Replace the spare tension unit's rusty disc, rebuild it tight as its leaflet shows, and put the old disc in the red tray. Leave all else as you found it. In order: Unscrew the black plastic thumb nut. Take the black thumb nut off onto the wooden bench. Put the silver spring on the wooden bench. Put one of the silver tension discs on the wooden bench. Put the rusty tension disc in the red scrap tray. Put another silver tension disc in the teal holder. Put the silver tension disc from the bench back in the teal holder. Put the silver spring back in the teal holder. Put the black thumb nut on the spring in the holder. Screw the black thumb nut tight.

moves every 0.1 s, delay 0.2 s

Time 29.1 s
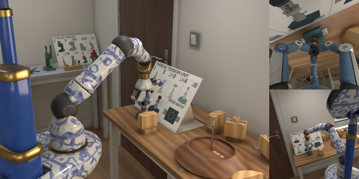C519 R515658652500600500458500409021t500481632i515509632m483509632e487567582

Rt500502498i496497497m506499497
Rt500502499i497498498m504499498
R500499500500501500500t500501499i498499499m501499499
R500499500500502500500t500499500i499500500m499500500
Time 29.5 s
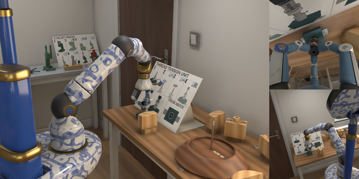C519 R515658652500600500459500409021t500481632i515509632m484510632e487567582

R500499500500502500500i501500500
R500500500500505500500t500498500i502501500m499501500
R500500500500518500500t500497500m498501500
R500500500500532500500t500496500i503502500m496502500
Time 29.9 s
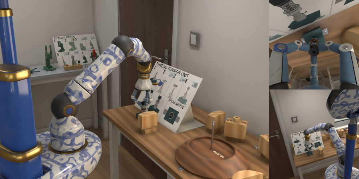C519 R515658652500600500457500410024t500479632i516510633m482510633e487567582

R500500500499544500500t500498500i504503500
R500500500499551500500i504502500
R500500500500554500500t500499501
R500499500500556500500
